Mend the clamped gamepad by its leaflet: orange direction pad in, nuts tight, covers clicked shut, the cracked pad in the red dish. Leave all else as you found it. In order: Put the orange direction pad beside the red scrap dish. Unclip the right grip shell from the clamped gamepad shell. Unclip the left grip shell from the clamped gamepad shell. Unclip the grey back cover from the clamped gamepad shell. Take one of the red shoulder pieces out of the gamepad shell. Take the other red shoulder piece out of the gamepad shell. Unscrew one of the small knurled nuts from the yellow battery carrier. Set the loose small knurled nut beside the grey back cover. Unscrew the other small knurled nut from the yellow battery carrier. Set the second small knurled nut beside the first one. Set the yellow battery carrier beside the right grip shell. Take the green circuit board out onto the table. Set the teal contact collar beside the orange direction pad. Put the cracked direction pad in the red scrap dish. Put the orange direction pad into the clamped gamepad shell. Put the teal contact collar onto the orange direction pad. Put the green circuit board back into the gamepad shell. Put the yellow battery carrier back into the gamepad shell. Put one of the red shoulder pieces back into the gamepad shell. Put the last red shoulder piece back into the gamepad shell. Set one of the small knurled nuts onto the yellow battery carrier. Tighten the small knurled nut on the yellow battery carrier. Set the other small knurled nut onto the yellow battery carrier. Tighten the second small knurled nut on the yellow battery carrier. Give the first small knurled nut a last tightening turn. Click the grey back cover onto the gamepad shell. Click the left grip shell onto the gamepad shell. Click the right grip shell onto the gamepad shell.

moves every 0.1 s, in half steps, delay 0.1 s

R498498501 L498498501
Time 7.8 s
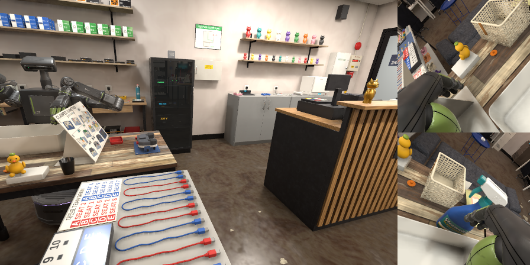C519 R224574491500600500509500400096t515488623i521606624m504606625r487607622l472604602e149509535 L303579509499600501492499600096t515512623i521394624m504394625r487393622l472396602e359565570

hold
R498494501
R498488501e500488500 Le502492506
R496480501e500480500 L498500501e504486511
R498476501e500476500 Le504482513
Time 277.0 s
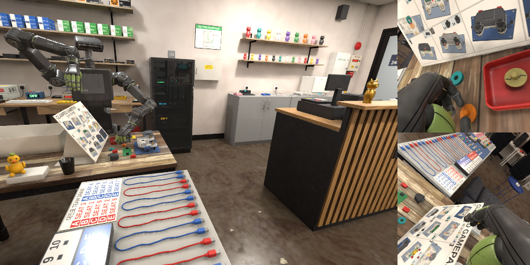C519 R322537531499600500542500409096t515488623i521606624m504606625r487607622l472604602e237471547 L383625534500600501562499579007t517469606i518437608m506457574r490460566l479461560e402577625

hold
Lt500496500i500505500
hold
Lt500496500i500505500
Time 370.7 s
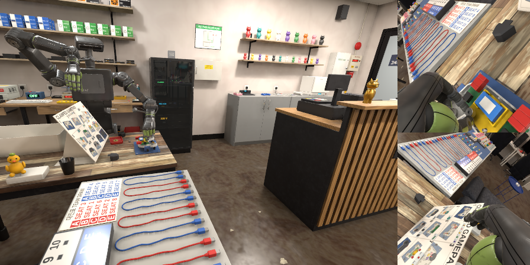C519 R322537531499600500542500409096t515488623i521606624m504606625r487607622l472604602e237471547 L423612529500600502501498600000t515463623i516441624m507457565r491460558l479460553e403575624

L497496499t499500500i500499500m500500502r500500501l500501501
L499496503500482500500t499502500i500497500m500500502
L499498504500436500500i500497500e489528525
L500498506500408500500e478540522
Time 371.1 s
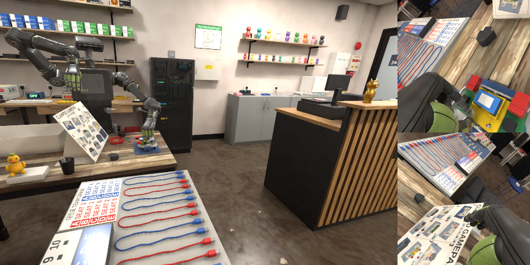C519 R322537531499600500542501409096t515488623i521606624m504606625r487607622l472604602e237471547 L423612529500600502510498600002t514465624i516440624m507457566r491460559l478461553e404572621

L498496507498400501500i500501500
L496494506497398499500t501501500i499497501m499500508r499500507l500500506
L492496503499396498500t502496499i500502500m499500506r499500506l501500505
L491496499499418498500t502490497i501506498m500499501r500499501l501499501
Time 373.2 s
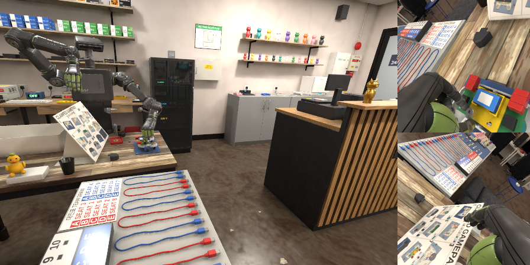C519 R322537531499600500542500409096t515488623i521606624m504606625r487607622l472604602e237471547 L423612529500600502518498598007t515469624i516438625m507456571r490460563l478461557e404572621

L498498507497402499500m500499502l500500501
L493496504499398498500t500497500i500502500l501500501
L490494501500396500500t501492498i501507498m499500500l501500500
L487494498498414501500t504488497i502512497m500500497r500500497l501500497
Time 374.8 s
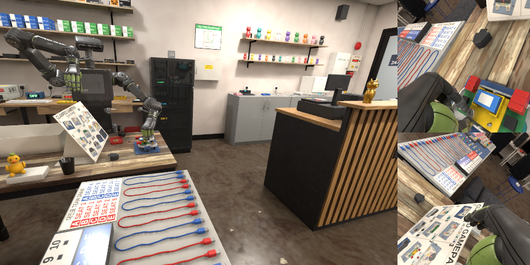C519 R322537531499600500542501409096t515488623i521606624m504606625r487607622l472604602e236471547 L423612528500600501521499598000t513464623i516442625m507456567r491460559l479461554e404572620

L501498508498402501500e472542516
L497496505497398499500t500499500i500501500
L492496503499396498500t501500500i499501500m500500502r500500502l500500502
L489496499500404500500t502500501i499501501m500500507r499500507l500500506
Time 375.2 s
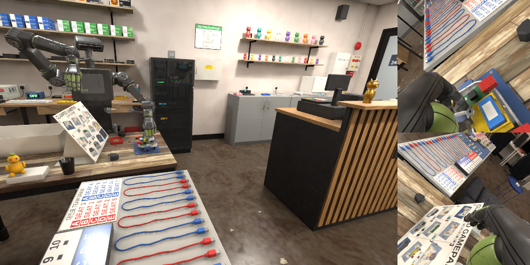C519 R322537531499600500542500409096t515488623i521606624m504606625r487607622l472604602e237471547 L423612530499600501456499590004t513466623i516438625m507456567r491460559l478461554e400579624

L491496499500440500500t502499500i500501500r499500506l500500505
L496496499501486497500t502492498i501506498m500500502r500499502l501500501
L500498500502540499500t502487496i502512496m500500497r500500497l501499497
L502498499502580499500t501490497i501508497r500500497
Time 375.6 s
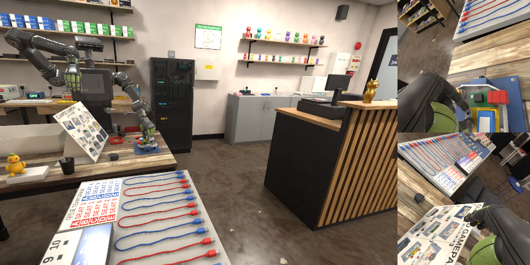C519 R322537531499600500542501409096t515488623i521606624m504606625r487607622l472604602e237471547 L421612530499600501422498563003t514466624i516440625m507456574r490460565l478461559e394583619

L502498499500598500500m500500497r500500497
L499498498500602500500t501490497i501509497m500500497r500500497l500500498
L499498498500600500500t502488497i502510497m500500497l500500498
L499498498500594500500t502489497r500500498
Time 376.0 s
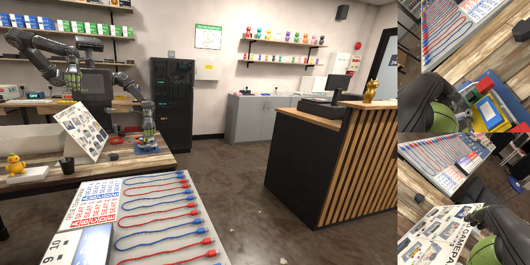C519 R322537532499600500542500409096t515488623i521606624m504606625r487607622l472604602e237471547 L422612529500600502478498597001t515464623i516441624m507456569r490460561l479460555e402577624

L499496498500562500500t501496499i501504499m500500501r500499500l501500500
L500496500498522501500t500501500i500499500r500500502l500500501
L503498501498470501500t499503500i499497500
L504498505500428500500r500500501l500500501
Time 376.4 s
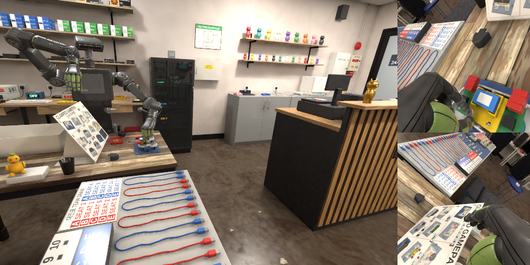C519 R322537531499600500542501409096t515488623i521606624m504606625r487607622l472604602e237471547 L422612529500600501523499597002t515465624i516440625m507456569r490460560l479460554e404572620

L500498506500408500500i499499500
L496496506498402501500t500503501i499498501m499500505r500500504l501501504
L492496503497400499500t501499500i500500501
L487496500499400498500t502493498i501506498m500500502r500500502l500500502e464524462
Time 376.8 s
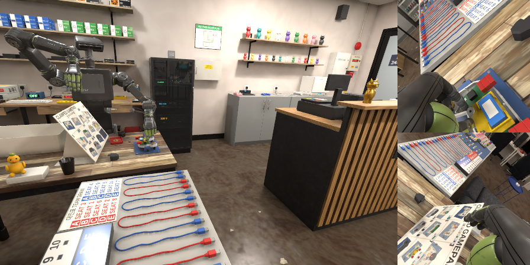C519 R322537531499600500542500409096t515488623i521606624m504606625r487607622l472604602e237471547 L423612530499600501462498593005t513467624i515438625m507456570r490460562l479460556e402577625

L486496496500426500500t505487497i502512496m500500497r500500497l500500498
L493494498500466500500t502486496i502513496r500500497l501500497
L495496497500518500500t503487496m500500497r500500497l501499497
L497496497502568499500t504487496m500500497r500500497l501499498
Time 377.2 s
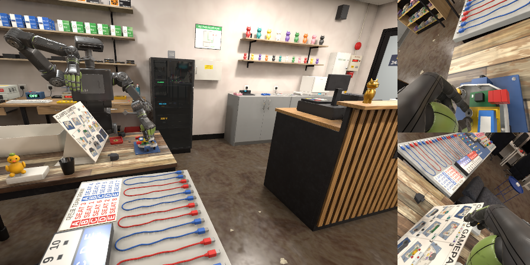C519 R322537531499600500542501409096t515488623i521606624m504606625r487607622l472604602e237471547 L422612530499600501421498562000t513463623i516442624m506456571r490460562l479461557e396581619

L499498496502596499500m500500497l500500498
L497498497501602502500t504493498i501505498m500500497r500500497l500500498
L497498497501600502500t504494499i501504499m500500497l500500498
L497498497500598500500t503495499i501503499m500500497r499499498l500499498
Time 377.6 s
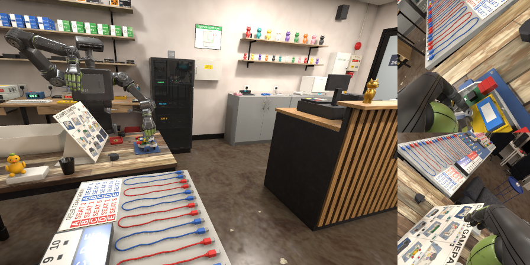C519 R322537532499600500542500409096t515488623i521606624m504606625r487607622l472604602e237471547 L422612530500600502471498596000t513463623i516442625m506456567r491460560l479460554e403576625

L497496499498578501500t501497499i500502499m500500499l500500499
L497496499498538501500t499499500i500501500m500500502r500500501l500500501
L498498501500492500500t499501500i500498500m500500502
L499498504500444500500t499503499i500496500e491526522
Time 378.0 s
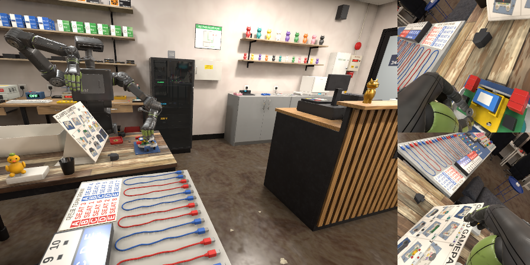C519 R322537531499600500542501409096t515488623i521606624m504606625r487607622l472604602e237471547 L423612529500600501523499597001t515464624i516441624m507456566r490459558l479460553e405571621

L503498508500412500500
L500496506498402501500
L495494504497402499500t501501501i499497501m500501507r500500507l500501506
L491496503499400498500t502496500i500503500m500501506r500500506l500501505
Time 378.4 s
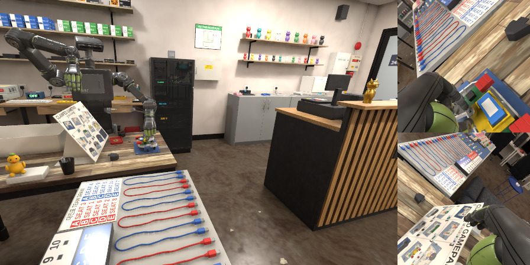C519 R322537531499600500542500409096t515488623i521606624m504606625r487607622l472604602e237471547 L423612530499600502469498595005t514467623i516437624m507456567r490460559l479460554e403576625

L489496499499410498500t501500501i499502501m500500506r500500506l500501505
L493496498499448498500i500503501
L497496499502498499500t501498499i500501499r499500500
L500498500502550499500t501500500i500499500r499500500
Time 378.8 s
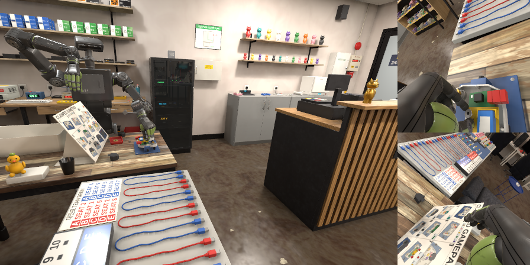C519 R322537531499600500542501409096t515488623i521606624m504606625r487607622l472604602e237471547 L421612530499600500422499562005t514467624i515438626m507457574r491460566l478461559e396581619

L500500500502586499500i500501500
L502498499500600500500t501499500i500501500
L502498499501602502500t500493498i501508497m500500498r500499498l501499498
L500498500501600502500t501486496i502514495m500500497r500500497
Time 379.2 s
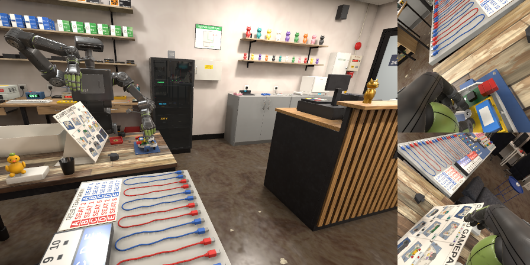C519 R322537531499600500542500409096t515488623i521606624m504606625r487607622l472604602e237471547 L422612529500600502463498593005t515467624i515439626m507456574r490460566l478461560e402577625

L499496498500590500500t501486495i502514495
L499496498498556501500t500492497i501509497r500500499
L498496501t500501500i500501499m500500501r500500501l500500501
Lt500507502i499495501m499500502r500500502l500500502
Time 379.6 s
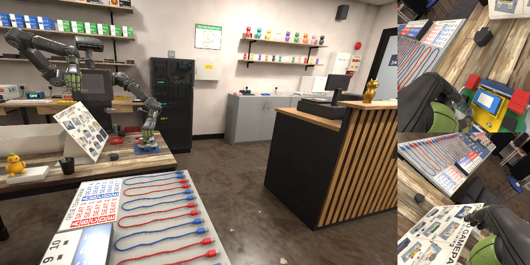C519 R322537531499600500542501409096t515488623i521606624m504606625r487607622l472604602e237471547 L423612529500600501522499597000t515463623i516441625m507456571r490460563l479460558e405571621

L497496503500498500500t500508502i499494501
L498496501t500507501i499494501m500500502
Lt500503500i500497500r500500501
hold
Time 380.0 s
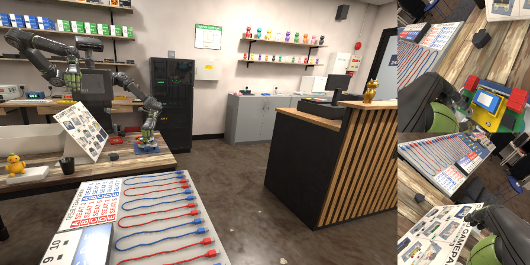C519 R322537531499600500542500409096t515488623i521606624m504606625r487607622l472604602e237471547 L422612529500600501523499597009t515471625i515437625m506456574r490460565l479461559e405571621

hold
L499498503499460498500i499497501e491522518
L499498504499418498500
L498496507498402501500i499496501e478538522
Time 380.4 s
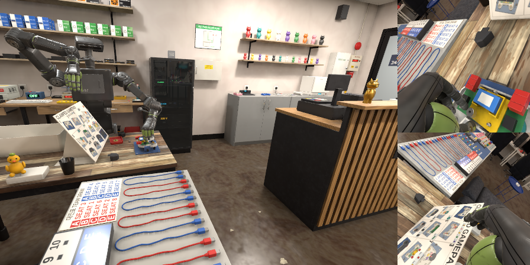C519 R322537531499600500542501409096t515488623i521606624m504606625r487607622l472604602e237471547 L423612529500600501512499599010t515471624i516437625m507456574r490460566l479460560e405572622

L498496507498398501500t500499500i499499500
L492496503500396500500t501494499i501506499m500500499r500500499
L487496498499400498500t503490498i502511497m500500497r500500497l500500497
L486496496497436499500t506486497i502514496l501500497
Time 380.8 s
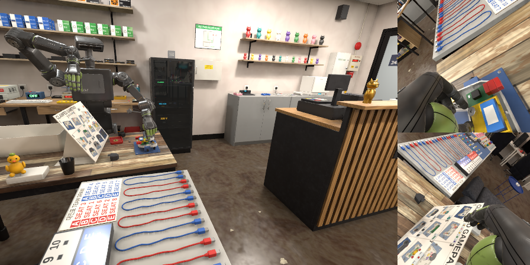C519 R322537531499600500542500409096t515488623i521606624m504606625r487607622l472604602e237471547 L423612531499600502441498581009t510470624i515436625m507456574r490460566l479460560e399580623

L493496498499482498500t503487496i502512496m500500497r500500497
L496496499502536499500i502511496m500500497r500500497l501499498
L497496497503578501500t504488496i502511496m500500497l501500498
L497498497501598502500i502512496m500500497r500500497l500500498
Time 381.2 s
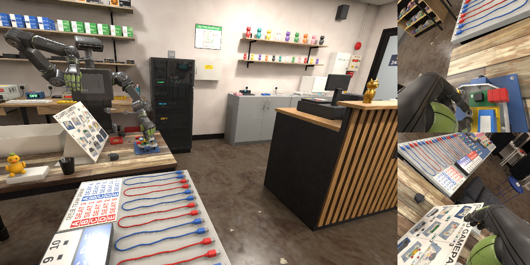C519 R322537531499600500542501409096t515488623i521606624m504606625r487607622l472604602e237471547 L422612530499600501429499570000t513464623i516442624m507456571r490460562l479460556e396581621

L495498497500602500500m500500497r500500497l500500498
L495496497500600500500m500500497l500500498
L495498497500596500500t502491497i502511496
L495496497498568501500t501496499i501505499m499500500
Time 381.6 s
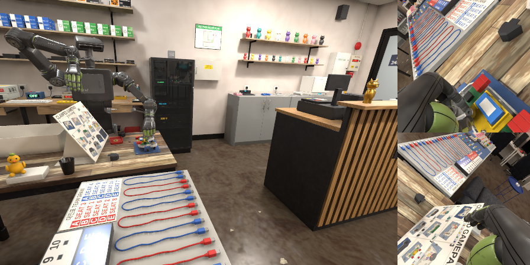C519 R322537531499600500542500409096t515488623i521606624m504606625r487607622l472604602e237471547 L422612529500600502494498600000t514463623i516442624m507456567r490460559l479460554e404574624

L496496499t500501500i500499500m500500502r500500501l500500501
L497498503501476502500t500502500i500497500
L500498506500430500500e487532525
L503498508500406500500i500498500
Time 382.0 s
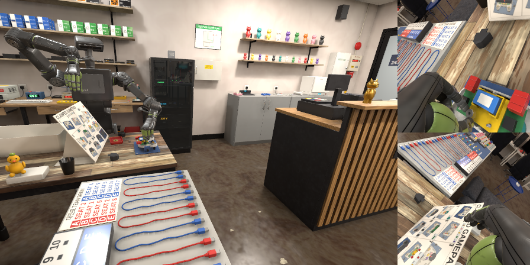C519 R322537531499600500542501409096t515488623i521606624m504606625r487607622l472604602e237471547 L422612529500600501516499599003t514466623i516441624m507456568r490460559l478460554e405572622

L500496506500398500500t501502501i499497501m500501503r500500502l501501502
L495496504500396500500t501498500i499500500m499501506r500499506l501501505
L492496501499396498500t502492498i501506498m499500503r500499503l501500503
L492496501499422498500t500500501i500502501m500500503r500499504l500500503
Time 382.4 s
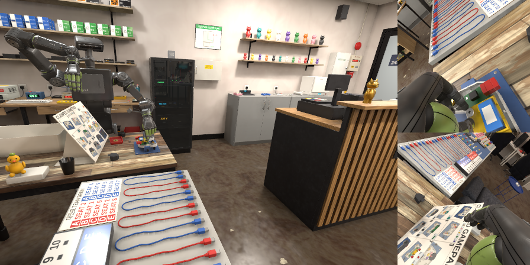C519 R322537531499600500542500409096t515488623i521606624m504606625r487607622l472604602e237471547 L422612530498600502447498585005t515467624i515438625m507457571r490460562l479461556e399579623

Lt501497500i500502500m500500501r500500501
L497496499499520498500t503492498i501507498m500500498r500500499l500500499
L499498498501566497500t502489496i501510496m500500497r500500497l501500497
L500498500502592499500t501496499i500503499m500500497
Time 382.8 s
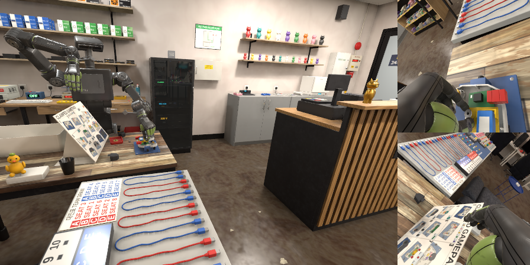C519 R322537531499600500542501409096t515488623i521606624m504606625r487607622l472604602e237471547 L421612530499600501426498568002t514465624i516440625m506457573r490460565l479461559e396582620

L500498500500602500500i500502499m500500497r500500497l501499498
L499498498500602500500t501495498i501504498m500500497r500500497l500500498
L499498498500598500500t500493498i501506498m500500497l500500498
L499496498498576501500t500496499i501504499m500500499r500500499l500500499
